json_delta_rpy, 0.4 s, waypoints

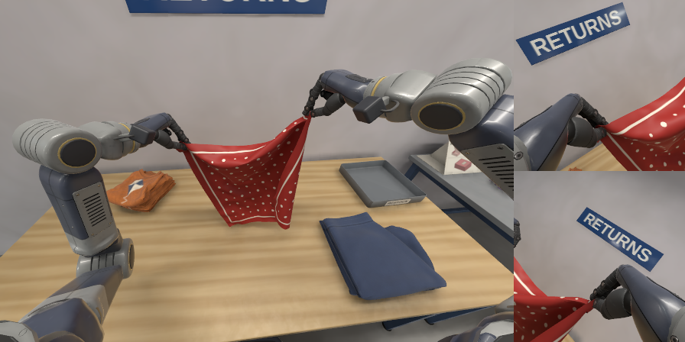R 524 -128 1311, 55 33 -76, 67 37 64, 0, tips 16 39 125, 24 47 125, 6 47 126, -10 43 56, -22 42 51. L 521 197 1221, 46 -31 -83, -87 5 -50, 0, tips 14 -40 124, 24 -48 125, 6 -47 125, -10 -43 56, -22 -42 51. Base. Head 0 40. Camera 118 0 1466, 76 0 -65, 0 -100 0

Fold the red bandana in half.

{"right": {"position": {"x": -2.0, "y": -19.4, "z": -20.1}, "rotation": {"roll": -2.0, "pitch": 2.3, "yaw": -10.1}, "thumb": {"thumb_x": 4.7, "thumb_y": 41.2, "thumb_z": -24.0}, "index": {"index_x": -7.2, "index_y": -18.7, "index_z": -10.6}, "middle": {"middle_x": -2.9, "middle_y": -20.7, "middle_z": -14.4}, "ring": {"ring_x": -0.1, "ring_y": 0.3, "ring_z": -0.2}, "little": {"little_x": 0.4, "little_y": 0.0, "little_z": 0.0}}, "left": {"position": {"x": 1.7, "y": 12.5, "z": 43.1}, "rotation": {"roll": 6.7, "pitch": -5.2, "yaw": -3.0}, "thumb": {"thumb_x": 6.9, "thumb_y": -40.6, "thumb_z": -23.9}, "index": {"index_x": -7.8, "index_y": 20.3, "index_z": -10.6}, "middle": {"middle_x": -3.0, "middle_y": 20.6, "middle_z": -13.7}, "ring": {"ring_x": -0.5, "ring_y": 0.4, "ring_z": 0.4}, "little": {"little_x": 0.6, "little_y": 0.8, "little_z": 0.3}}}
